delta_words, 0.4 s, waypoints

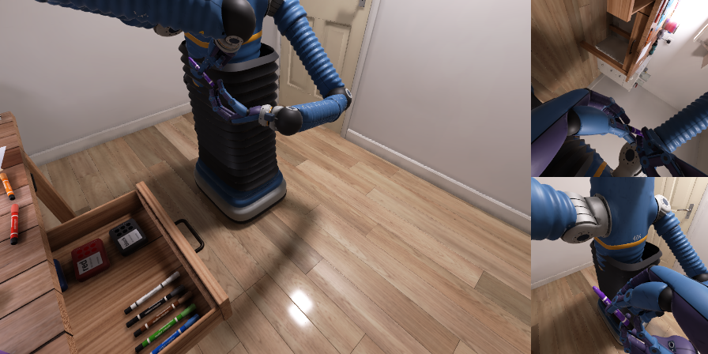R -182 268 743, -65 74 18, 30 4 95, 0, tips 16 36 144, 15 55 142, 6 37 67, -9 36 57. L -143 316 732, -65 -69 30, 72 -69 -2, 20, tips 15 -24 144, 23 -59 142, 6 -59 142, -10 -60 138. Camera 583, 0 68 73, 100 0 0

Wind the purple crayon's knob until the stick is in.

R away 1t500513498i502487495m500500499r500499500 L left 1 near 3 tipnear 1 cw 1 close 10t500495500i500506500m500505500r500505500
